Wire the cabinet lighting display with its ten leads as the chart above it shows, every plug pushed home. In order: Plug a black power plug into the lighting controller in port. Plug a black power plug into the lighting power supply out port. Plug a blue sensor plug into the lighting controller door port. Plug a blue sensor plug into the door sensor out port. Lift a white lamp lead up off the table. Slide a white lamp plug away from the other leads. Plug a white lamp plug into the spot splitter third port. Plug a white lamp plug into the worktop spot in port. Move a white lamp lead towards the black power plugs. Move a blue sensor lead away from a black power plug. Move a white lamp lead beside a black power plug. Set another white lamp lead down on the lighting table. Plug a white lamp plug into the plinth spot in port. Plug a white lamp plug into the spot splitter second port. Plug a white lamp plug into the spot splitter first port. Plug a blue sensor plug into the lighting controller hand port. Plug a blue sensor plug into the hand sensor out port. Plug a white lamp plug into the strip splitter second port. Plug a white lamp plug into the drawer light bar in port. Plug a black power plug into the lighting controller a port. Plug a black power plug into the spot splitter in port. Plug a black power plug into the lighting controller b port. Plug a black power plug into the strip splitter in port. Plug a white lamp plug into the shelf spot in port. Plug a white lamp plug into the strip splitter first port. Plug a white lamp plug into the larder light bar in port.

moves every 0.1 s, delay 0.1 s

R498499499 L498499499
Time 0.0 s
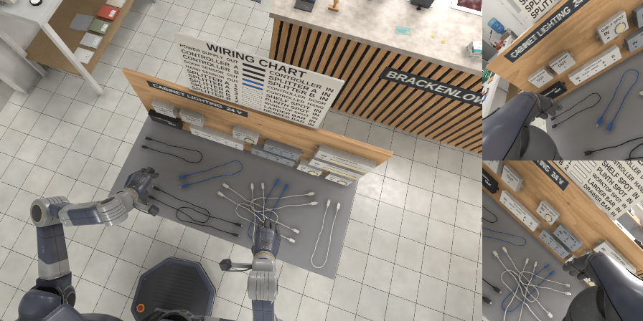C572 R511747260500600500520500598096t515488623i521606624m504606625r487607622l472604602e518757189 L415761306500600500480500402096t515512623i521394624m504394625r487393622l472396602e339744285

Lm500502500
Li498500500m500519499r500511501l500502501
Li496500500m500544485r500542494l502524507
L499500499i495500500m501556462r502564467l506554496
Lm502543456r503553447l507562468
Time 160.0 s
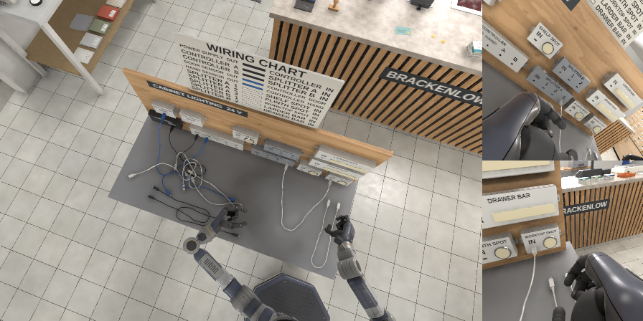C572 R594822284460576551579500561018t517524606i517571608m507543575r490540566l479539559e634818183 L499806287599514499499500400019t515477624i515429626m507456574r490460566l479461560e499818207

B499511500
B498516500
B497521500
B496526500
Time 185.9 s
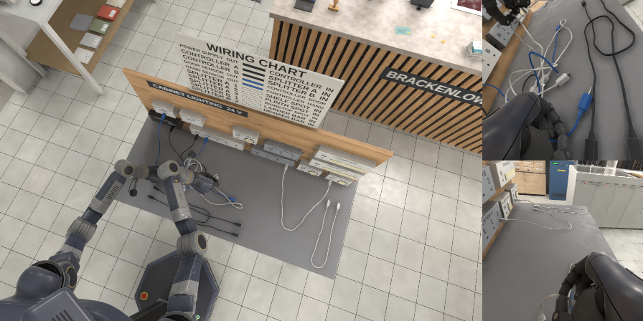C572 R466822332534587537574500433000t518538606i520550608m507545563r490543556l478542551e450789258 L402852336500600500400500494000t517460608i519449609m507456574r490460566l478461559e334808274

Lt501496497i501503496
Lt501502498i500496498m500500501r500500501l500500501
Lt500507500i499490499r500500502
Lt500509501i499489501m499500502
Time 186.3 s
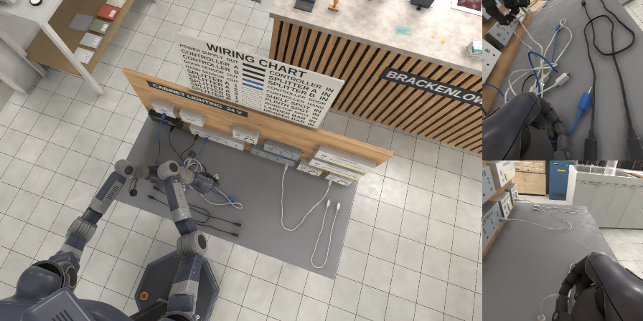C572 R466822332533587537574500433000t518538606i520550608m507545563r490543556l478542551e450789258 L402852336500600500400500494000t518461606i519447607m507456573r490460565l479461558e334808274

Lt500507501i499492501
Lt500503500
hold
hold
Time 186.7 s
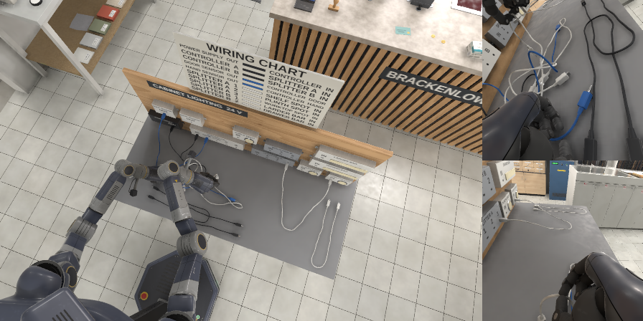C572 R466822332534587537574500433000t518538606i520550608m507545563r490543556l478542551e450789258 L402852336500600500400500494007t518468606i518437608m506456574r490460566l479461559e334808274

hold
L501498499i500501500
L501499499
L500501499
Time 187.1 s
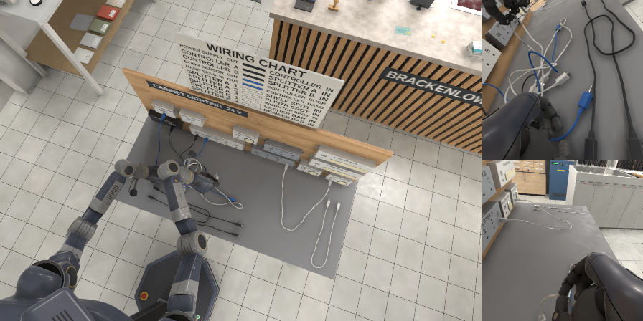C572 R466822332533587537574500433000t518538606i520550608m507545563r490543556l478542551e450789258 L402852336500600500400500494006t518468606i518438608m506456574r490460566l479461559e334808274

hold
L500500498
Lt500497500i500503500
Lt500495500i500505500
hold
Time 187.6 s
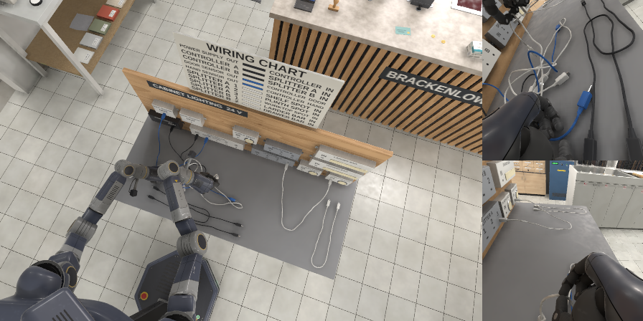C572 R466822332533587537574500433000t518538606i520550608m507545563r490543556l478542551e450789258 L402852336500600500400500494004t518467606i518439608m506456574r490460566l479461559e334808274

Li500505500
Li501505500
Lt500499500
Lt500498500i501505500
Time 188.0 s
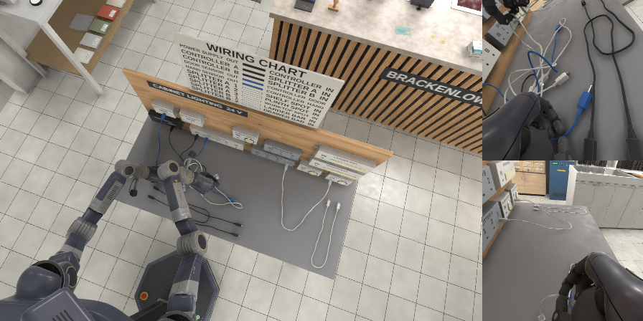C572 R466822332533587537574500433000t518538606i520550608m507545563r490543556l478542551e450789258 L402852336500600500400500494000t518463606i519445608m506456574r490460566l479461559e334808274

Lt500497500
Lt500496500i500504500
Lt500496500i500504499
Lt500495500i500504499
Lt500499499i500501499
